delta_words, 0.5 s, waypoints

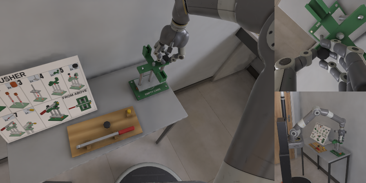R 180 581 514, 0 100 0, -92 0 39, 27, tips 0 -19 174, 30 8 173, 0 31 178, -30 8 173. Base. Camera 804, 6 87 49, 100 -7 0

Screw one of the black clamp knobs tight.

R left 5 near 1 cw 60 close 15t500522489i500499500m500475493r500499500 B500500501
